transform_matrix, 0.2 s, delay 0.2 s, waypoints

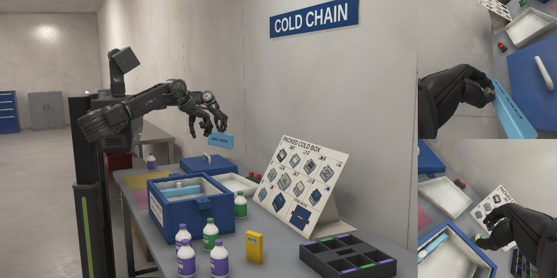R 432 -337 313, 0 0 -100, 87 50 0, 34, tips 13 16 105, 20 63 105, 5 62 105, -9 34 55, -18 33 50. L 503 408 205, 0 1 -100, -73 69 0, 8, tips 13 -29 104, 21 -46 104, 6 -54 106, -8 -36 47, -18 -35 43. Base. Camera 514 -1771 563, -3 98 -18, 100 3 -4
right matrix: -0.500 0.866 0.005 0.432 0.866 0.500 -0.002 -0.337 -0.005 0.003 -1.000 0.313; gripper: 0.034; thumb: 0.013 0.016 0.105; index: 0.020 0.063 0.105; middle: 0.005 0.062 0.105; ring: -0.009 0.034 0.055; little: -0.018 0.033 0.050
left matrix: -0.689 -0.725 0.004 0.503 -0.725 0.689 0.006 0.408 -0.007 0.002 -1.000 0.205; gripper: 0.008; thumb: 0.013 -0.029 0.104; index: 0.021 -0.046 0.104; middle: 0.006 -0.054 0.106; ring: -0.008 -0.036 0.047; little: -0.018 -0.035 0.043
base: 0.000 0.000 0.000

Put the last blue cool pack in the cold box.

right matrix: -0.500 0.866 0.006 0.432 0.866 0.500 -0.002 -0.337 -0.004 0.004 -1.000 0.313; thumb: 0.013 0.015 0.104; middle: 0.004 0.062 0.105; little: -0.017 0.033 0.051
left matrix: -0.595 -0.804 0.004 0.485 -0.804 0.595 -0.002 0.358 -0.001 -0.005 -1.000 0.235; gripper: 0.000; thumb: 0.018 -0.060 0.086; index: 0.017 -0.034 0.098; middle: 0.004 -0.032 0.094; little: -0.018 -0.034 0.044
base: 0.000 0.001 0.000
